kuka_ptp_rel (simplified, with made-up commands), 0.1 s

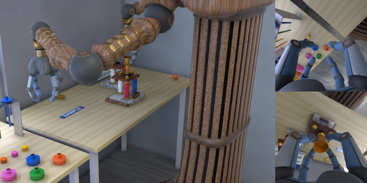R joints 43 88 -97 122 84 -85 4, 556 -114 260, 0 0 -100, 25 97 0, 58, tips 0 -38 179, 39 0 179, 0 39 179, -39 0 179. L joints 100 77 -90 123 79 -97 112, 446 560 268, 0 0 -100, 0 -100 0, 69, tips 0 45 179, 44 0 179, 0 -44 179, -44 0 179. Torso joints 381. Base. Camera -778 1442 874, 58 -72 -37, -77 -63 2

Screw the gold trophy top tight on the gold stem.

R: PTP_REL {A1 -0.14, A2 0.23, A3 -0.37, A4 -0.10, A5 0.00, A6 0.40, A7 -10.25}
R: GRIP(57.5)
L: PTP_REL {A1 0.01, A2 -0.07, A3 -0.12, A4 -0.03, A5 -0.13, A6 0.06, A7 -0.03}
L: GRIP(69.7)
SET_torso({t1 1.2})
